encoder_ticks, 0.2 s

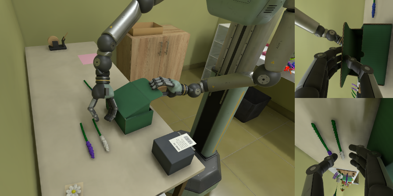R joints 64 8 -102 37 -35 14 -57, 674 -20 60, 20 47 -86, -98 5 -20, 29, tips 0 -26 145, 23 21 146, 0 21 146, -23 24 146. L joints -5 6 -71 69 64 26 21, 413 -44 139, 95 -27 15, 16 3 -99, 0, tips 0 8 145, 23 -10 147, 0 -8 147, -23 -5 146. Torso joints 921. Base. Camera 840 545 602, -46 -67 -59, -86 50 10
2772,2143,886,2475,1655,2204,1396,29,0,-26,145,23,21,146,0,21,146,-23,24,146,1988,2120,1236,2828,2780,2346,2286,0,0,8,145,23,-10,147,0,-8,147,-23,-5,146,921,0,0,2048

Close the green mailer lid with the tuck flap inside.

2771,2144,887,2479,1650,2202,1399,33,0,-26,145,23,25,147,0,25,147,-23,24,146,2009,2104,1244,2786,2793,2374,2292,0,0,-4,139,23,2,143,0,0,143,-23,1,143,921,0,0,2048
